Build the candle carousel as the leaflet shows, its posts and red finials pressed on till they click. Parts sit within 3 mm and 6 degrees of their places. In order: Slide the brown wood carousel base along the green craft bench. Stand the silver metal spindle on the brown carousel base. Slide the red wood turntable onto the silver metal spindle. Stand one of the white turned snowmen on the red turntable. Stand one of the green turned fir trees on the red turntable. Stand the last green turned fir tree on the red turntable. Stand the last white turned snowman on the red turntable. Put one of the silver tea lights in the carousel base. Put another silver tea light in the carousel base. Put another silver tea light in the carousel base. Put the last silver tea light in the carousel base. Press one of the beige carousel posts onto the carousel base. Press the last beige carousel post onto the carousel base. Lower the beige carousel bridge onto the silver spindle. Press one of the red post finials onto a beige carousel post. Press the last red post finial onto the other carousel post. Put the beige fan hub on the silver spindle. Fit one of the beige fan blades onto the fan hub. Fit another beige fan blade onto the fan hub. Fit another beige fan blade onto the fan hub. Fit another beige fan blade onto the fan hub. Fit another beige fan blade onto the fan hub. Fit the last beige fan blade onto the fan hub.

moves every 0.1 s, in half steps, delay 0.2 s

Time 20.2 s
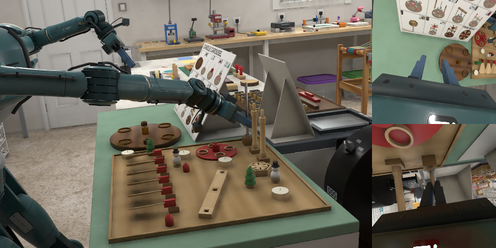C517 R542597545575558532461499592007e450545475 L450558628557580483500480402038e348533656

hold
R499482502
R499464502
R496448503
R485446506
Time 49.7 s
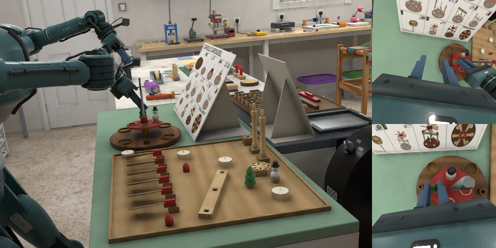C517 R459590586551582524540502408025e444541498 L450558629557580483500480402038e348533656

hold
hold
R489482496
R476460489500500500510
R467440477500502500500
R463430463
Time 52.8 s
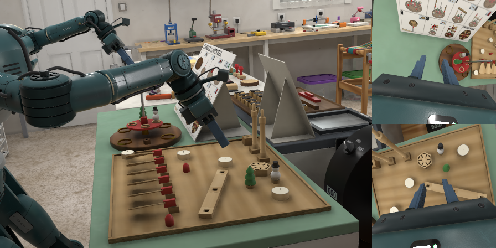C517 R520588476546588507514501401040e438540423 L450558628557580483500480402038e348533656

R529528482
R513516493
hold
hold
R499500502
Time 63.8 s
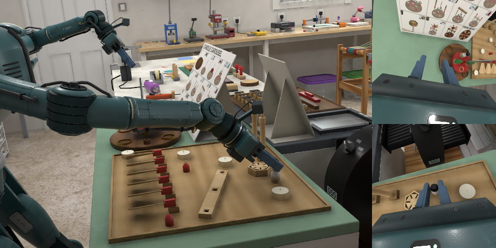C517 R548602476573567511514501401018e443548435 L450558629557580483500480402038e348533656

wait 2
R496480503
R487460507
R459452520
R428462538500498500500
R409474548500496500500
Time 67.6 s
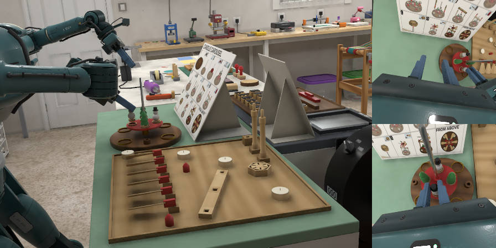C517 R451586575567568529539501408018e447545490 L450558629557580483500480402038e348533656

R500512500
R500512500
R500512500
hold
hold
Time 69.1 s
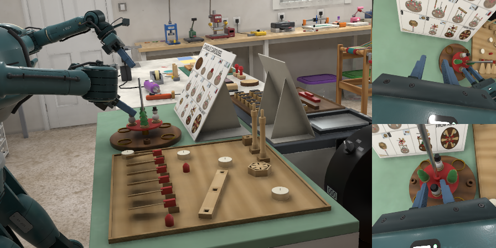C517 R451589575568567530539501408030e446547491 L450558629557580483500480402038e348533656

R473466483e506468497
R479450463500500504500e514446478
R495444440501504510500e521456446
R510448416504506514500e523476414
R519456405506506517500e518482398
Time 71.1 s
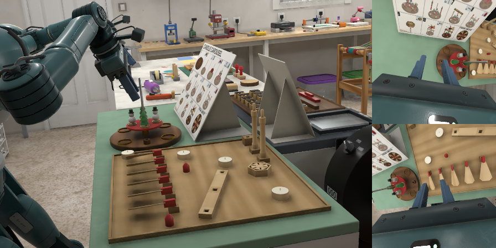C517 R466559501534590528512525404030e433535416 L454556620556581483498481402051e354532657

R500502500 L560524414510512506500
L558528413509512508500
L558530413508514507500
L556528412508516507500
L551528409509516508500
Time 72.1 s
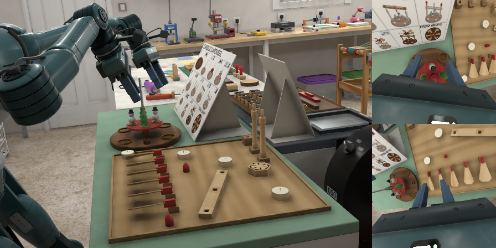C517 R466559501534590528512525404030e433535416 L481570573540590485475495403058e409522637

L520532399506514506500
L516534399506512506500
L512536397504510505500
L513542399503508504500
L513550407
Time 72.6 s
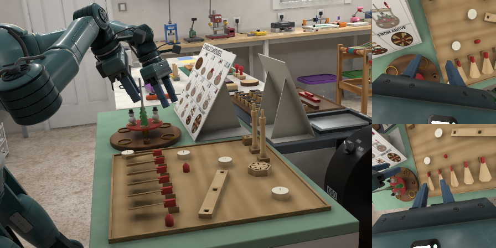C517 R466559501534590528512525404030e433535416 L486579545532594486464499407058e427524615

L516560419
L514568434e521532438
L511560460e514524455
L508544482e507522479
L505522496e501514494
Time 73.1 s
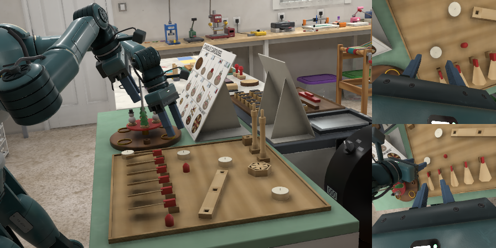C517 R466560501534590528512525404030e433535416 L489595525531594486462499407058e434532597

hold
hold
R500500500
L502502501
L505516498
L509530496
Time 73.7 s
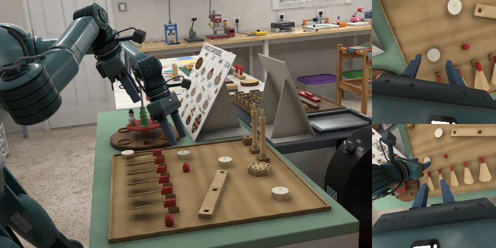C517 R466559501534590528512525404030e433535416 L490598525532594486462499407058e434533596

L512534495
L512530495
L509528496
L506524497
L504516497
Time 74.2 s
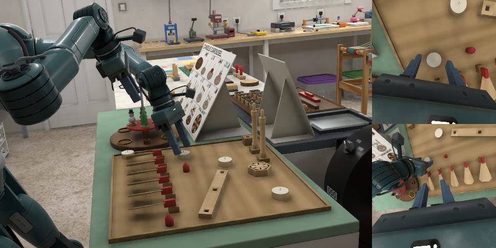C517 R466559501534590528512525404030e433535416 L493606524531594486462499407058e435538592

hold
hold
L500498500501500498468
hold
L500500500500500500500
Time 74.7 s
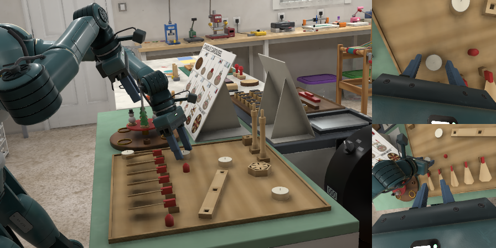C517 R466559501534590528512525404030e433535416 L493608523532594486462499407058e435539592

hold
hold
hold
hold
hold
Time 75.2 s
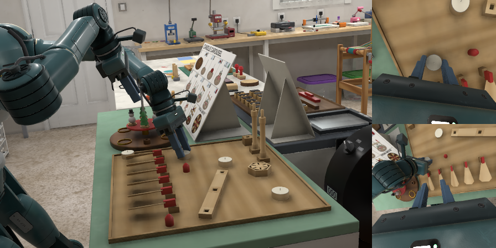C517 R466559501534590528512525404030e433535416 L493608523532594486462499407036e435539592

L503480504
L505460512500502500500
L510452540500512500500
L513456567500524500500
L517464585500530500500
L516476589500534500500
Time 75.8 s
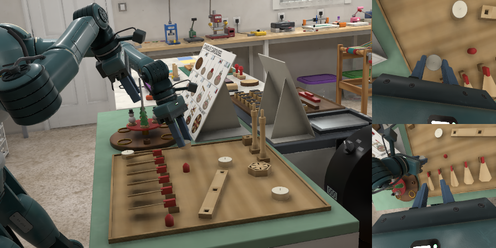C517 R466559501534590528512525404030e433535416 L495599531531594483454499411036e433535600

L508482587499536502500
L499486584499536502500
L490486579500536500500
L482488577500538500500
L474488575500538500500
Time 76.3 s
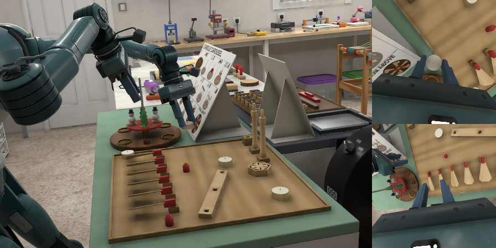C517 R466559501534590528512525404030e433535416 L496593554524593474428499431036e426535617

L468488574500536500500
L463488571500536500500
L458490571500536500500
L452496577500536500500
L450506577500536500500
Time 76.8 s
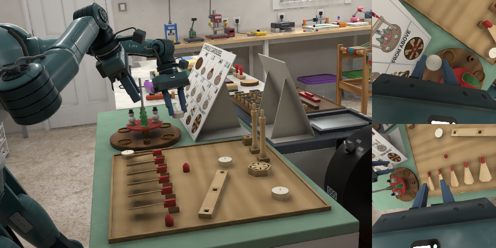C517 R466559501534590528512525404030e433535416 L487590574515593467409500459036e415536632

L453526572500534500500
L460546560502528501500
L474550538502518501500
L490542517500508500500e493508505
L498524503
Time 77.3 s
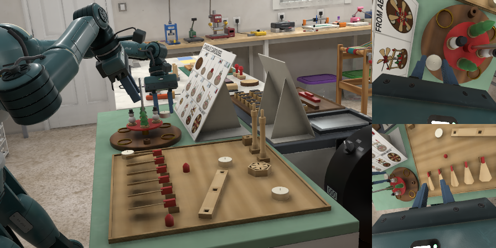C517 R466559501534590528512525404030e433535416 L477598591506593465401501485036e405540641

L500506500500500500500
hold
hold
L503504499
L503508499
L500512500
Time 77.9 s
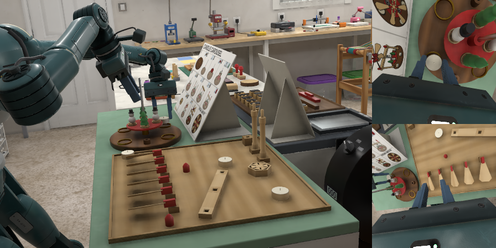C517 R466559501534590528512525404030e433535416 L476601592506593465401501486036e405540641

L498512499
L500512500
L500512500
hold
hold
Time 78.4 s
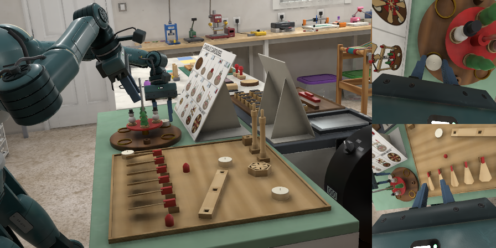C517 R466559501534590528512525404030e433535416 L476604592506593465401501486036e405541641

L500502500499500502514
L500502500499500502512
L500502500500500500500
L500500500
hold
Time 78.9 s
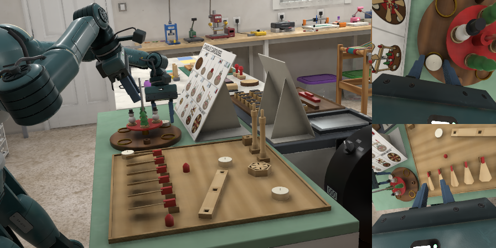C517 R466559501534590528512525404030e433535416 L476605592505593464401500486048e405541641

hold
R490498510497494501500 L498478508
R478502522496486500528 L496454516500498500500
R471524536492474498500 L489434528497486501500
R471548543489464496500 L478428538494472503500
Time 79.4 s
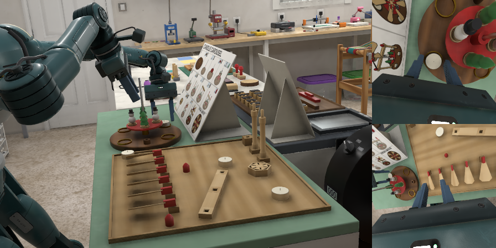C517 R463560504533590528519523404036e434535417 L476598594506593465401501484048e404540642

R473556544489458496500 L468434544492462507500
R477554542489456496500 L466444545492458507500
R478552538489456496500 L467452543489458508500
R478550536490458497500 L470456541487460507500
R479548537491458495500 L469458540487460507500
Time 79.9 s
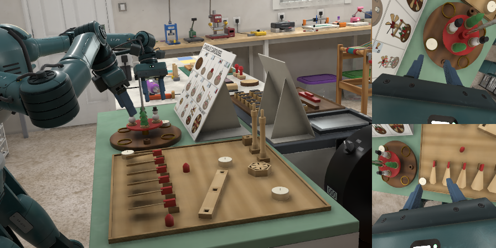C517 R457573514525592529552512416058e439540425 L468583605514591461412494454048e389534651

R479550537491456495500 L469458540486458508500
R478552538493456496500 L470458541486458508500
R478556538493456496500 L470460541486460508500
R480560539494458494500 L468458541483460509500
R483562539496462495500 L467454543483460509500
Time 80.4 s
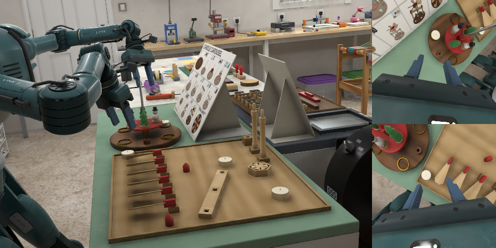C517 R451587524517594531582504443058e443547433 L460572616524587457436480425048e374532656

R490554531497472496500 L462452547483462509500
R495540520499484497500e503512515 L462454547483466509500
R500520509 L471472534487478507500
R499506502 L483494518494488503500
R500502500 L493504508
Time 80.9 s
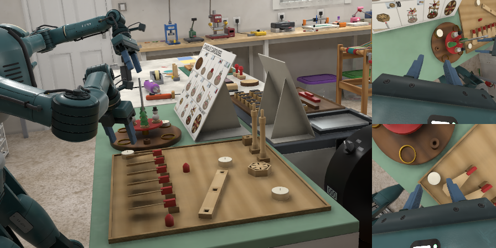C517 R448599531513594532593500462058e444552438 L451561628532582453464464414048e360532657

L499504502499498502500
L500502500
hold
R500502500
R502514505
R504530509
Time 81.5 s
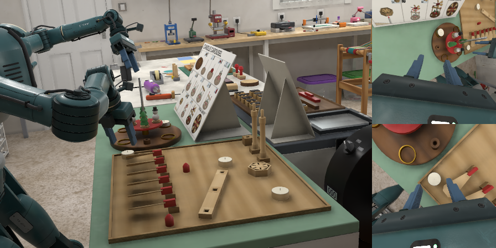C517 R448599531513594532592500462058e444552438 L450561628532582453467463413048e359532657

R505534512
R506530510
R504526509
R502524508
hold
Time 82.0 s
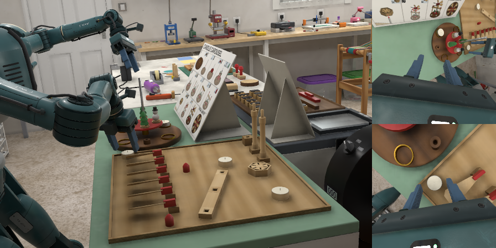C517 R450607534513594532592500462058e444556441 L450561628532582453467463413048e359532657

R502504501
hold
R500500500500500500468
hold
hold
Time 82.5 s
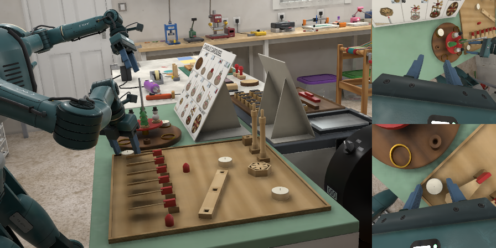C517 R450609535513594532592500462058e444557442 L450561628532582453467463413048e359532657

hold
hold
hold
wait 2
R500480500500498500500
R504460505500496500500
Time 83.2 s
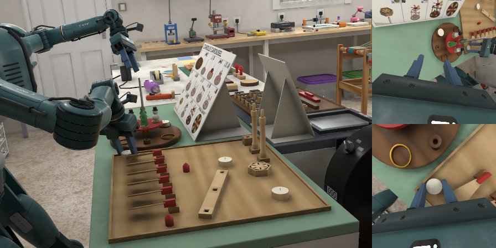C517 R450609535513594532592500462037e444557442 L450561628532582453467463413048e359532657

R523450524500486500500
R544454548500476500500
R557468562499468502500
R564484566500466500500
R567490565501464498500
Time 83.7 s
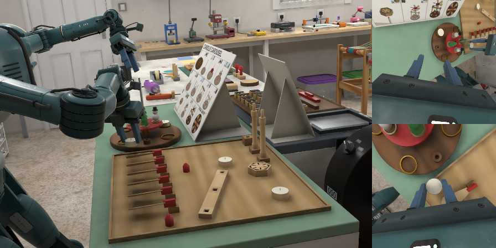C517 R456599541508594533597501474037e448551450 L450561628532582453467463413048e359532657

R565494564501464498500
R567502565501466498500
R562514560501472498500
R545524542501482498500
R524528523501490498500
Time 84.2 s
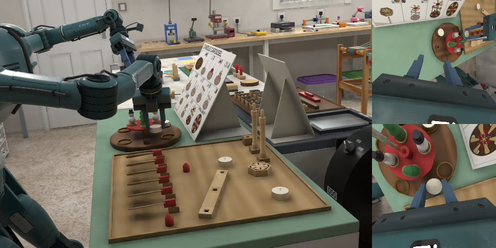C517 R474598559497594534600501507037e450549472 L450561628532582453467463413048e359532657

R509520508
hold
hold
hold
R501504498
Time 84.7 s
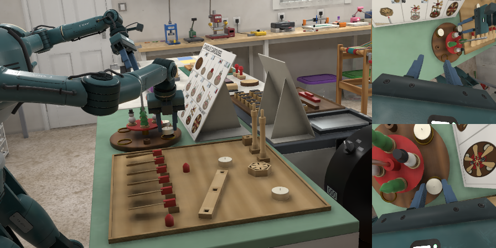C517 R479602564495594534599500513037e449550477 L450561628532582453467463413048e359532657

R501508498
R500512500
R500512500
R500512500
R500510500
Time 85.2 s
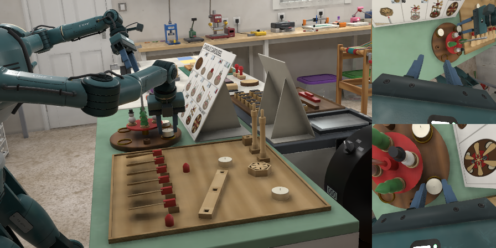C517 R479604563496594534599500513037e449551477 L450561628532582453467463413048e359532657

R499506502
hold
R500502500
hold
R500502500500500500514
R500502500500500500512
hold
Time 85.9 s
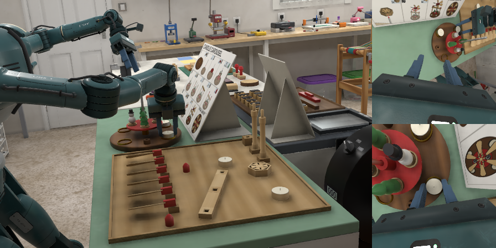C517 R479606564495594534599500513037e448552477 L450561628532582453467463413048e359532657

hold
hold
hold
R499478493
R504458481500502500510
R517452461504506500500
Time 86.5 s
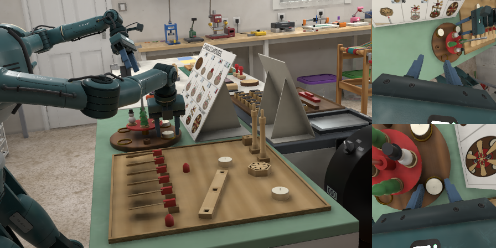C517 R479606563495594534599500513049e449551476 L450561628532582453467463413048e359532657

R528460442508510498500
R539476426515514494500
R547492416519518495500
R549504413522522494500
R549504413525524493500
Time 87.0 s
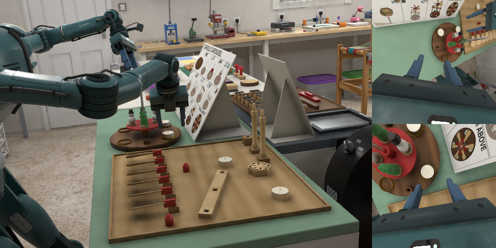C517 R485596549501591542600497504059e449550457 L450561628532582452467463413048e359532657

R547504416525522496500
R548504419527522497500
R548504419527522497500
R548504415527522497500
R549504413527520497500
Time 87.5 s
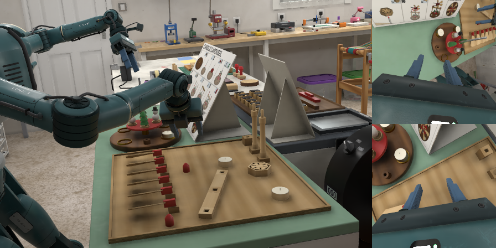C517 R499597526516578560598494482059e440557434 L450561628532582452467463413048e359532657

R549506413526518499500
R550510418525514500500
R550514432521512500500
R540518461512508500500
R526520490505504498500
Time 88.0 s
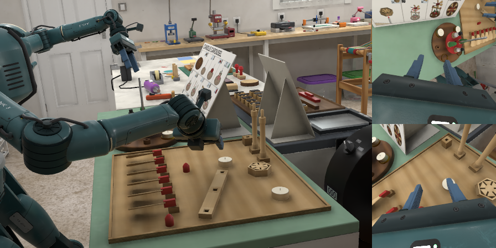C517 R512599504528562573594500465059e432563424 L450561628532582453467463413048e359532657

R512514502
hold
hold
hold
R506510515
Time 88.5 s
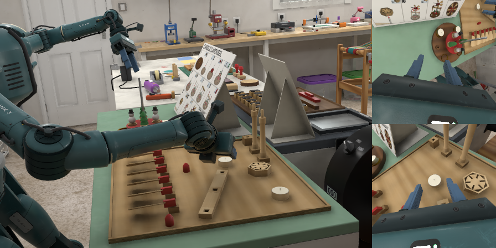C517 R517602501530559575593501462059e433565426 L450561628532582453467463413048e359532657

R510520526
R511522529
R510518524
R509516521
R508516518
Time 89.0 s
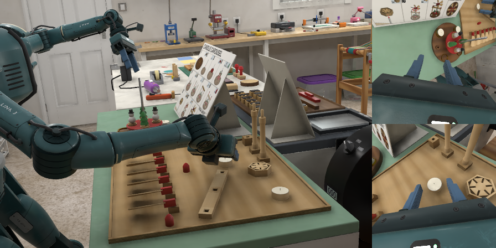C517 R519606506530559575593501462059e435566432 L450561628532582453467463413048e359532657

R505510512
hold
hold
R500500500500500500468
hold
hold
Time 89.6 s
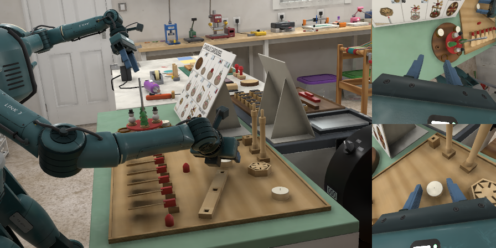C517 R520608509530559575593500462059e436567435 L450561628532582453467463413048e359532657

hold
hold
hold
hold
hold
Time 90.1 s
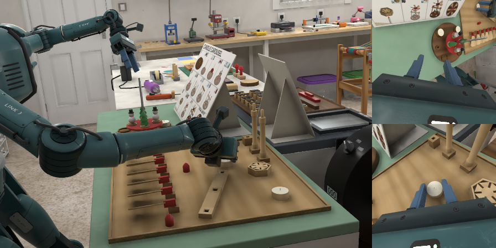C517 R520608509530559575593500462036e436567435 L450561628532582453467463413048e359532657

R496480503
R491460509
R466452527500504500500
R438460545500506500500
R422470557500508500500
R417482561502510501500
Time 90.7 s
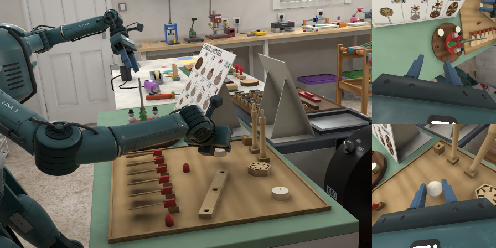C517 R513599514532559574592500460036e435564429 L450561628532582453467463413048e359532657

R414488564502512501500
R414488564501512503500
R414488564499512502500
R414490564499514502500
R416488563502514501500
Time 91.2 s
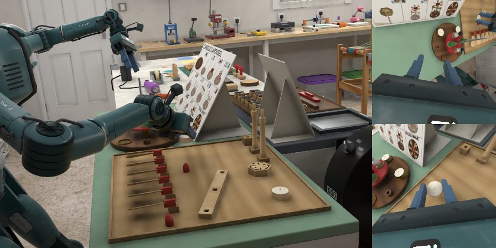C517 R490595531539559570587501451036e433564426 L450561628532582453467463413048e359532657

R417488561502516501500
R417488561500516500500
R417488561500516500500
R416488563500516500500
R417486561500516500500e510528588
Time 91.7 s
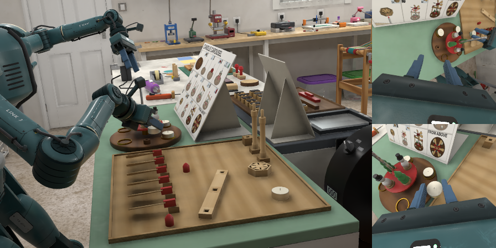C517 R467592548549559564579501439036e433576439 L450561628532582453467463413048e359532657

R425486556500512500500e549458576
R436488549500510500500e575400567
R443494544500510500500e563398579
R436496553500512500500e537428606
R431500567499512502500e510462625 L500500500
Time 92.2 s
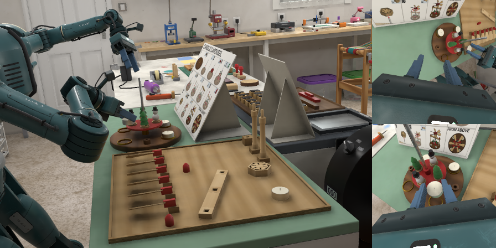C517 R447589562557558558571501430036e445564461 L450561628532582453467463413048e359532657

R442510582499512502500e491478630
R464526588500512500500e478488616
R498542581500510500500e476494588
R523548570502506501500e479498557
R533542548502504501500e488500530
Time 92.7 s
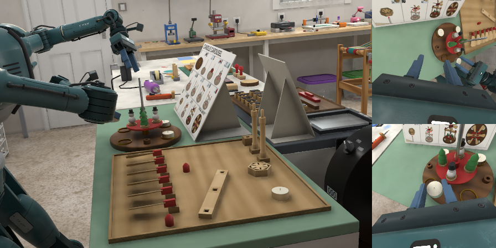C517 R436594583563559551563500422036e443558492 L450561628532582453467463413048e359532657

R526528526e494502510
R515514511e499500502
hold
hold
hold
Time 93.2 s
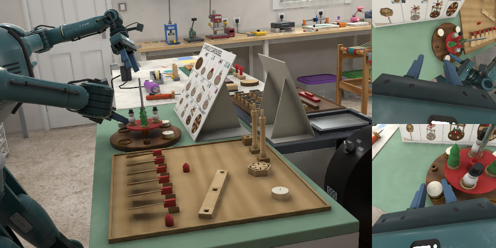C517 R441600590564559550561501421036e441558496 L450561628532582453467463413048e359532657

R500504500
R501510498e501494503
R501512498e502494501
R500512500e501494503
R498514499e500496504
R500514500e500496504
